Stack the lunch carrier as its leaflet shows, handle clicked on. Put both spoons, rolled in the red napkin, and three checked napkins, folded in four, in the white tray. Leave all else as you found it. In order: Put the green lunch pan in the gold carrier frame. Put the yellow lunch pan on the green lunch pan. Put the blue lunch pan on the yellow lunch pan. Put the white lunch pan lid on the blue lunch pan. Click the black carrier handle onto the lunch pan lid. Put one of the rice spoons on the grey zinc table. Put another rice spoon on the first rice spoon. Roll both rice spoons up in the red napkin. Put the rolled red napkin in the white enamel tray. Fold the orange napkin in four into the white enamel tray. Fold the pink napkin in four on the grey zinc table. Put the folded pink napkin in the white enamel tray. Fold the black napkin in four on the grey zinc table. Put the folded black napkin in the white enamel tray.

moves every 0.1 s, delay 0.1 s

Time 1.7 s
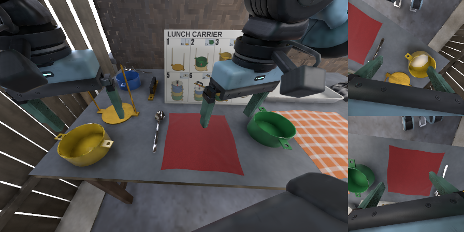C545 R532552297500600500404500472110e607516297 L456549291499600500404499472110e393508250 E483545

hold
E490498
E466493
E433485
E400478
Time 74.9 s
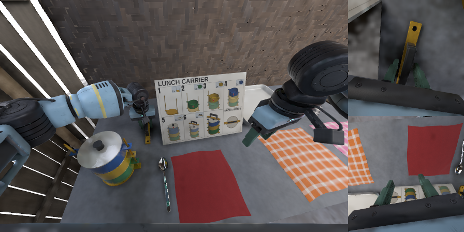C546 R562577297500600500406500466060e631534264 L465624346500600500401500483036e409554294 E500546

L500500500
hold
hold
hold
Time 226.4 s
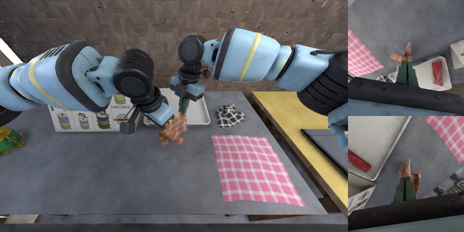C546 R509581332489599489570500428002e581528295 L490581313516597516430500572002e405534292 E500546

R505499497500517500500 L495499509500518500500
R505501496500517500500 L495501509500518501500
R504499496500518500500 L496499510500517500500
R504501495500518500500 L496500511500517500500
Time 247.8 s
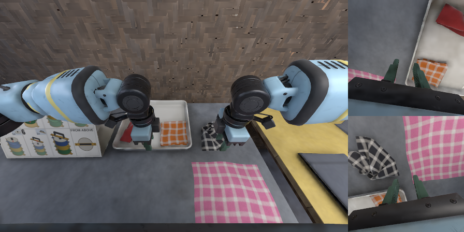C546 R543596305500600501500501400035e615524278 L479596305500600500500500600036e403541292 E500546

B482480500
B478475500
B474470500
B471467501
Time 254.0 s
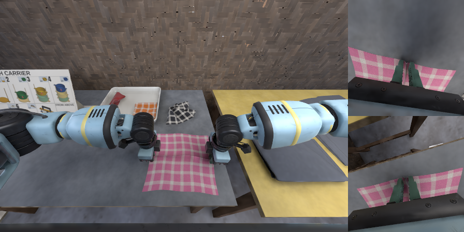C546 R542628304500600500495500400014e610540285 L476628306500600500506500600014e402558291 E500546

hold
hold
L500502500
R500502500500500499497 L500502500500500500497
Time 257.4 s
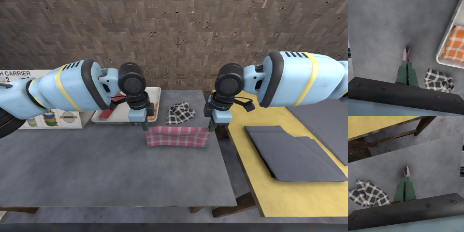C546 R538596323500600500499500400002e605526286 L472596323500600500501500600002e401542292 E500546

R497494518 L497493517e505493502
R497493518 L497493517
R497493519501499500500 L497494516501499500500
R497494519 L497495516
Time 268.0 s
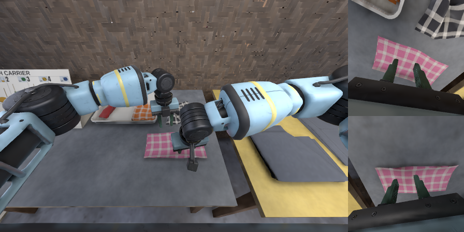C546 R510608306498598520401501486038e586535296 L494608337501599488599501514039e430547300 E500546

R484504502503515501500 L517506504498515499500
R484513504502510501500 L516515501499509500500
R485521505 L514522497500503500500
R491517503 L508517496
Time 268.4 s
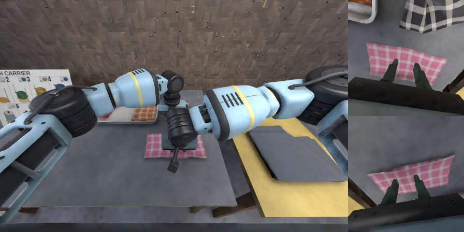C546 R503614307500598522400500501038e578539298 L500614337500599486600500499039e439551300 E500546

hold
L500500500
R500500500
R500501501 L500502500
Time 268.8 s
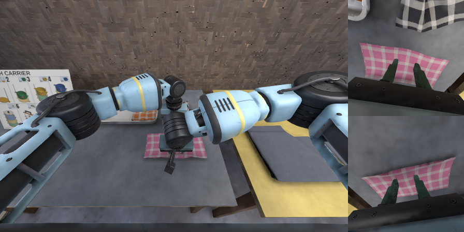C546 R502615308500597522400500501038e577540298 L501615337500599486600500500039e439552300 E500546

R500506503501500500500 L500508501
R500511506502500500500 L499515503
R499514507502500500500 L500519503
R499513507502500500500 L500518503
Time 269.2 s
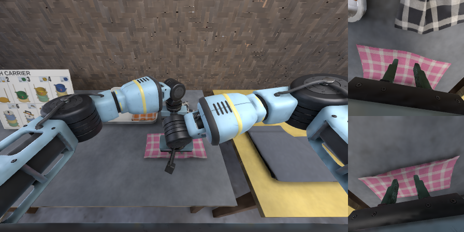C546 R502618310500597524400500501038e576541298 L501619338500599486600500500039e439554299 E500546

R500510504 L500514502
R501507502 L500510501
R500506501 L500507500
R500506501e498500500 L500508500e501500500
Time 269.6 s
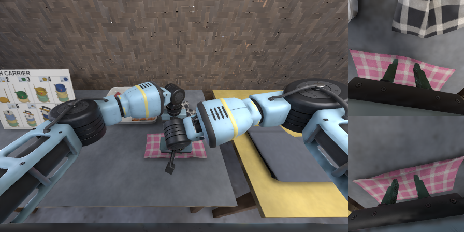C546 R502622311500597526400500501038e576544298 L501625338500599486600500500039e441558299 E500546

R500506500 L499508500
R500505500 L500507500
R500504500 L500504500
hold
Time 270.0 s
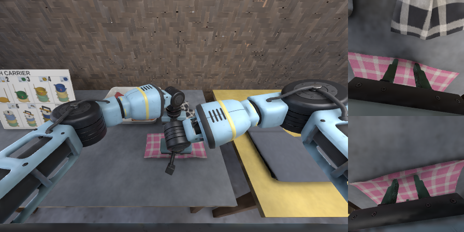C546 R502625311500597526400500501038e575545299 L501628338500599486600500500039e442558299 E500546

hold
hold
R500501498499500500500
R500502496
R500503495498500500500
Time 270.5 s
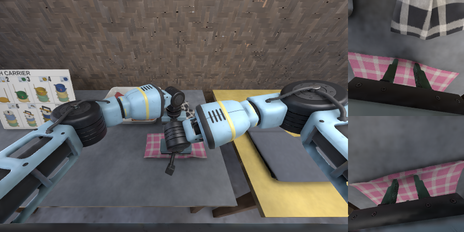C546 R502625310500597525400500501038e575545299 L501628338500599486600500500039e442558299 E500546

R500503495497500500500
R500503495497500500500
R500504496497500500500
R500504497
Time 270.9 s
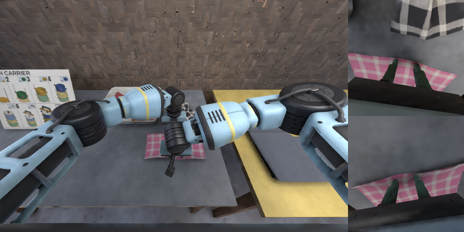C546 R502627308500598521400500501038e575547299 L501628338500599486600500500039e442558299 E500546

R500503497498500500500
R500502498
hold
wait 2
R500502500 L500502500
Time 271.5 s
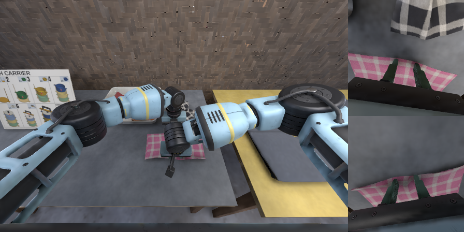C546 R502627308500598519400500501038e575547299 L501628338500599486600500500039e442558299 E500546

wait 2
L500498500499500500500
L500495499
L500495497499500500500
L500499495499500500500
L500502497
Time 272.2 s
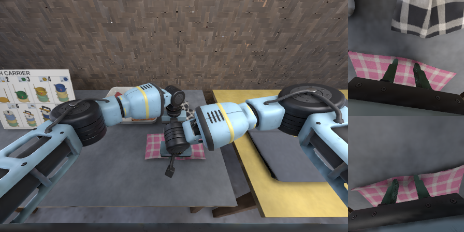C546 R502627308500598519400500501038e575547298 L501626337500599485600500500039e441558299 E500546

L500504499
L500504500
L500504500
hold
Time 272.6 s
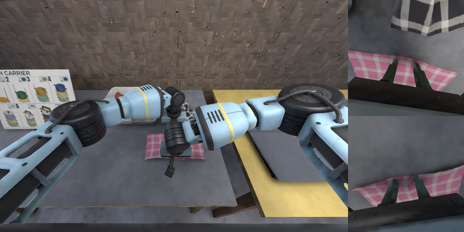C546 R502627308500598519400500501038e575547298 L501628337500599485600500500039e441559299 E500546

L500502500
hold
hold
R500502500500500500494 L500502500500500500494
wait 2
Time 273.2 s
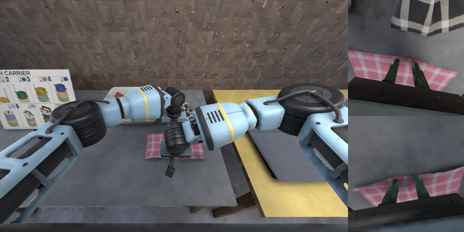C546 R502627308501598519400501501033e575547299 L501628337500599485600500500033e441559299 E500546

hold
R500502500500500500494 L500502501499500500494
hold
hold
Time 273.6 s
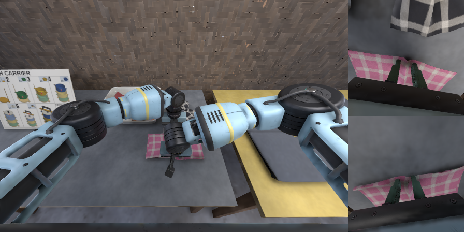C546 R502627308501598520400501501027e575547299 L501628337500599484600500500027e442559299 E500546

hold
R500502500499500501494 L499502500500500500494
hold
R500502500500500500500
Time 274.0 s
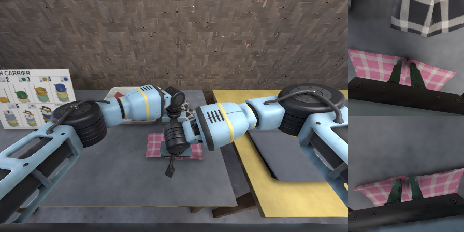C546 R502627308500598519400500501021e575547299 L501628337500599484600500500021e441559299 E500546

hold
R500502500500500500495 L500502500500500500495
hold
hold
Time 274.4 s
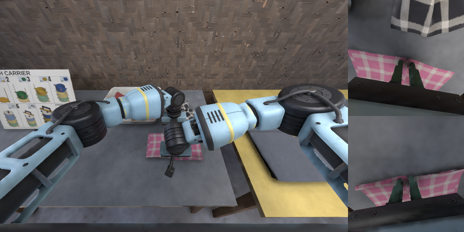C546 R502627308500598519400500501016e575547299 L501628337500599484600500500016e441559299 E500546

hold
R500502500500500500493 L500502500500500500494
hold
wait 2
R501503500500500500497 L499502500500500500497
